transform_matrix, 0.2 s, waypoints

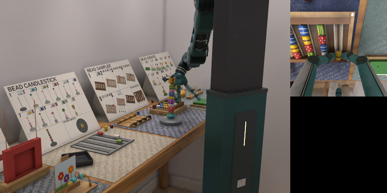R 484 -178 56, -6 -4 -100, -2 -100 4, 83, tips 0 -18 152, 15 9 153, -100 58 134. Base. Camera -1174 1095 560, 83 -52 -23, -53 -85 1
matrix: 0.998 -0.018 -0.062 0.484 -0.021 -0.999 -0.036 -0.178 -0.061 0.038 -0.997 0.056; gripper: 0.083; thumb: 0.000 -0.018 0.152; index: 0.015 0.009 0.153; middle: -0.100 0.058 0.134
base: 0.000 0.000 0.000

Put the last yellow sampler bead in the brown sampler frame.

matrix: 0.998 -0.018 -0.062 0.483 -0.021 -0.999 -0.039 -0.179 -0.062 0.040 -0.997 0.051; gripper: 0.068; thumb: 0.000 -0.014 0.151; index: 0.009 0.005 0.150; middle: -0.100 0.058 0.133
